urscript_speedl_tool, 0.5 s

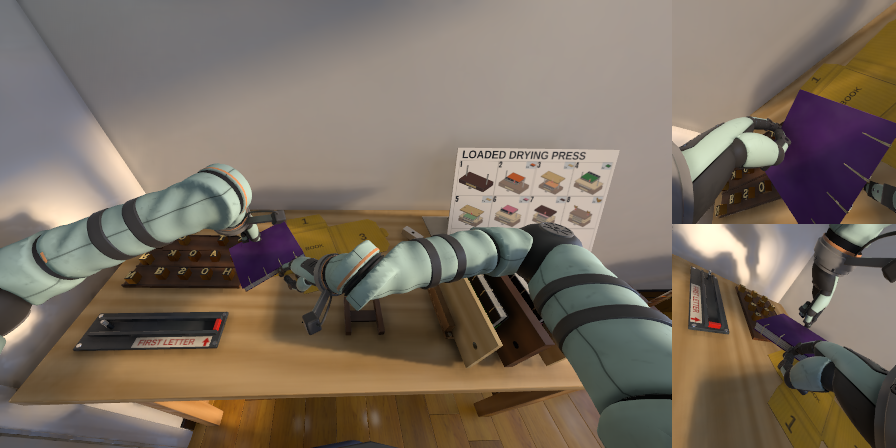R -63 409 240, -19 98 2, -64 -14 76, 0, tips 27 66 80, 23 91 102, 5 34 53. L -171 378 319, 5 99 -16, 33 -17 -93, 0, tips 28 -65 80, 24 -92 102, 5 -34 54. Base. Head -8 32. Camera 1317, 2 68 73, 100 -3 0

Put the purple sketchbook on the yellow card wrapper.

speedl(in_tool([0.001, 0.000, 0.000, 0.00, 0.00, 0.00]), a=5) # right
rq_move(255) # right
set_thumb([0.000, 0.000, 0.000]) # right
set_index([0.003, 0.002, -0.002]) # right
set_middle([0.000, 0.000, 0.000]) # right
speedl(in_tool([0.000, 0.001, 0.000, 0.00, 0.00, 0.00]), a=5) # left
rq_move(255) # left
set_thumb([0.000, 0.000, 0.000]) # left
set_index([0.000, 0.000, 0.000]) # left
set_middle([0.000, 0.000, 0.000]) # left
set_base([0.013, 0.006, 0.061])
set_head([0.00, 0.00])
